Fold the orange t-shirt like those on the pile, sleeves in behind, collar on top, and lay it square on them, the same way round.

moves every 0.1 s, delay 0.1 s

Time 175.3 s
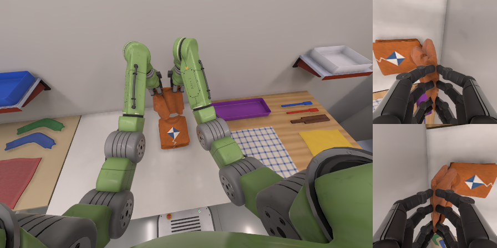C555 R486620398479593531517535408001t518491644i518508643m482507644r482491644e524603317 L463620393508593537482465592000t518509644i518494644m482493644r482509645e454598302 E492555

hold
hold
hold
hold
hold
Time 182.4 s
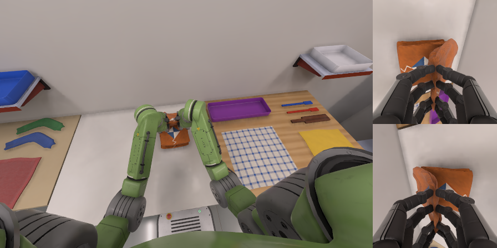C555 R494651365477587544514547413001t518491644i518507643m482507644r482490644e538636278 L471651360507587549482452586000t518509644i518494644m482493644r482509645e454629260 E492555

R502513488 L502513488
R502512489 L502513489501500501500
R502513490 L502513489
R502513491501500500500 L502513490501500500500
R502513491 L502513491
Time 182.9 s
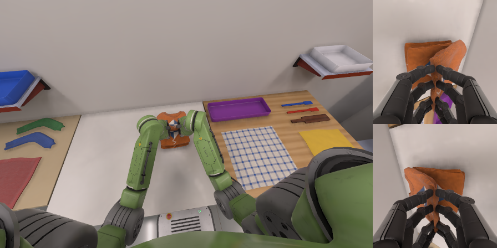C555 R495658359476586544513548413001t518491644i518507643m482507644r482490644e541640271 L471658355506586550482451586000t518509644i518494644m482493644r482509645e452632253 E492555

R502512491 L501512492501500500500
R501512492501501500500 L501512492
R501512493 L501512493
R501511493501500501500 L501511493501500500500
R501510494 L501511494
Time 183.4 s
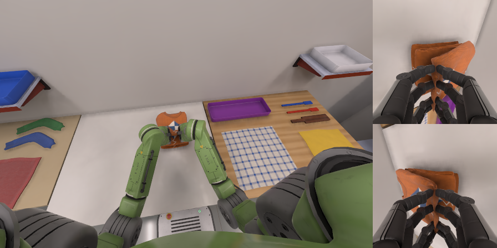C555 R496665356477586546513549414001t518491644i518507643m482507644r482490644e544641265 L472665351506586551482451585000t518509644i518494644m482493644r482509645e451634248 E492555

R501511494 L501511494
R501510495 L501510495
R502510495501500500500 L501510495
R501509496 L501509495501500500500
R500508496 L501508496
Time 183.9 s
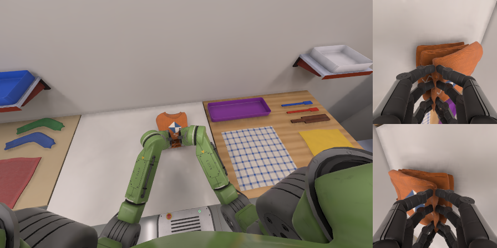C555 R496671353476585547513550414001t518490644i518507643m482507644r482490644e546643260 L473671349506585552482450585000t518509644i518494644m482493644r482509645e450635244 E492555

R500505497 L500505497
hold
L500499499
hold
hold
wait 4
